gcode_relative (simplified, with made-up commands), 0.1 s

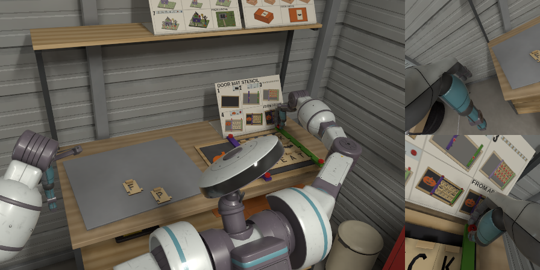R 878 -754 50, 0 -1 -100, 96 -27 0, 13, tips 17 41 152, 31 75 154, 6 74 154. L 455 476 303, 0 1 -100, -97 -26 0, 119, tips 21 14 152, 30 -130 154, 6 -130 154. Base. Camera -448 439 1021, 75 -40 -53, -44 -90 6

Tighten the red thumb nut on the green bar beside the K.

T1 G91 G1 X0.0 Y-0.3 Z-0.1 A-0.2 B-0.2 C-3.8 S0.0
T1 M100 (thumb) 1.7 0.4 -0.2
